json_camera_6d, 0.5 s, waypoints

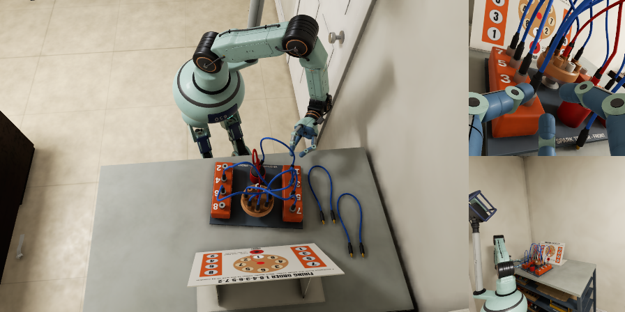R 230 -17 1275, -47 80 -38, -88 -37 30, 30, tips 0 -24 147, 20 11 147, -20 11 146. Base. Camera 1213, 0 -49 -87
{"arm": {"position": [0.230, -0.017, 1.275], "rotation": [-0.102, -0.476, -0.873, -0.879, -0.367, 0.303], "gripper": 0.030, "thumb": [0.000, -0.024, 0.147], "index": [0.020, 0.011, 0.147], "middle": [-0.020, 0.011, 0.146]}, "base": [0.000, 0.000, 0.000]}

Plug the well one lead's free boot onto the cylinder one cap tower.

{"arm": {"position": [0.215, -0.036, 1.274], "rotation": [-0.633, -0.486, -0.602, -0.631, -0.127, 0.765], "gripper": 0.033, "thumb": [0.000, -0.025, 0.147], "index": [0.021, 0.013, 0.147], "middle": [-0.022, 0.013, 0.146]}, "base": [0.000, 0.000, 0.000]}
